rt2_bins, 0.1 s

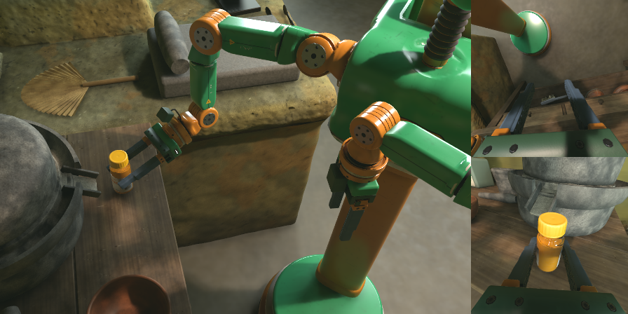R 303 -494 47, 87 -39 -31, -41 -91 -1, 42. L 251 -33 179, -1 0 -100, 79 62 0, 56. Camera 779 18 881, -59 -29 -75, -50 87 5

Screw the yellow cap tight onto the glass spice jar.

0 128 128 128 128 128 128 153 128 128 128 128 128 128 77
